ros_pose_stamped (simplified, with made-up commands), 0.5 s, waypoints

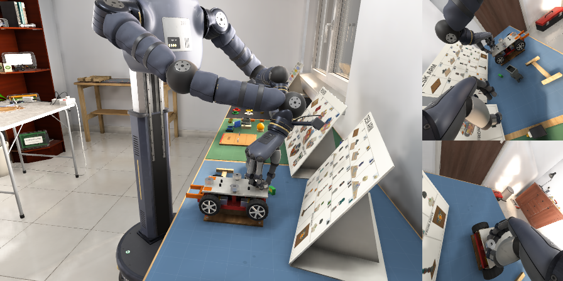R 599 -103 854, 1 0 -100, -18 -98 0, 17, tips 15 32 123, 24 63 125, 6 64 125, -10 43 56, -22 42 51. L 449 169 895, 0 0 -100, -67 74 0, 37, tips 14 -20 125, 23 -73 125, 7 -73 125, -10 -40 66, -21 -39 59. Base. Camera 996 -687 1216, -68 66 -33, 70 72 0
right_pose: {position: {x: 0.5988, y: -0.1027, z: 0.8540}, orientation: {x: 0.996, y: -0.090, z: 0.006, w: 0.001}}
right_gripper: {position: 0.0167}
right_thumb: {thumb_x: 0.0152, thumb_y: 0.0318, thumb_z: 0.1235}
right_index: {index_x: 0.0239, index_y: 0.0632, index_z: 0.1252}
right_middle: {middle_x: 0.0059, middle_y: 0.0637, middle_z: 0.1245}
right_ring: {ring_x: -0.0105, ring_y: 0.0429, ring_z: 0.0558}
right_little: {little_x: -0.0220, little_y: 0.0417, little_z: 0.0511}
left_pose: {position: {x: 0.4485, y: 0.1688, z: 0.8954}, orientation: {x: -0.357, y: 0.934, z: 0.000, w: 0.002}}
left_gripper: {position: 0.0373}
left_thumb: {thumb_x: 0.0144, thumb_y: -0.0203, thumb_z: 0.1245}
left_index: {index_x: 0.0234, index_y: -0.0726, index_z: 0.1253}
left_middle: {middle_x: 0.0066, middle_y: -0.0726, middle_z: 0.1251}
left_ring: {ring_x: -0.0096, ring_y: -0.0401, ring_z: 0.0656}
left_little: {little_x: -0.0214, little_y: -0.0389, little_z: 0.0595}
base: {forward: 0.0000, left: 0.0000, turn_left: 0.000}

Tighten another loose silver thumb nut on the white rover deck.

right_pose: {position: {x: 0.5986, y: -0.1013, z: 0.8560}, orientation: {x: 0.993, y: 0.122, z: -0.002, w: -0.001}}
right_gripper: {position: 0.0320}
right_thumb: {thumb_x: 0.0150, thumb_y: 0.0223, thumb_z: 0.1246}
right_index: {index_x: 0.0241, index_y: 0.0731, index_z: 0.1254}
right_middle: {middle_x: 0.0058, middle_y: 0.0730, middle_z: 0.1253}
right_ring: {ring_x: -0.0104, ring_y: 0.0419, ring_z: 0.0578}
right_little: {little_x: -0.0213, little_y: 0.0410, little_z: 0.0514}
left_pose: {position: {x: 0.4492, y: 0.1690, z: 0.8949}, orientation: {x: -0.357, y: 0.934, z: 0.000, w: 0.001}}
left_gripper: {position: 0.0375}
left_thumb: {thumb_x: 0.0145, thumb_y: -0.0203, thumb_z: 0.1245}
left_ring: {ring_x: -0.0096, ring_y: -0.0402, ring_z: 0.0657}
left_little: {little_x: -0.0212, little_y: -0.0389, little_z: 0.0595}
